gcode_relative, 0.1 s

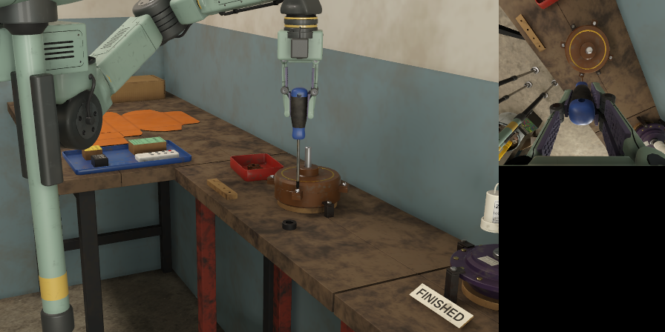R 590 -258 1024, -1 -1 -100, 60 -80 0, 31. Base. Camera -400 -1068 1282, 69 66 -28, 69 -72 0

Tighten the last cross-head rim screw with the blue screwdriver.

G91 G1 X0.2 Y0.1 Z-2.7 A0.0 B0.0 C0.4 S21.7
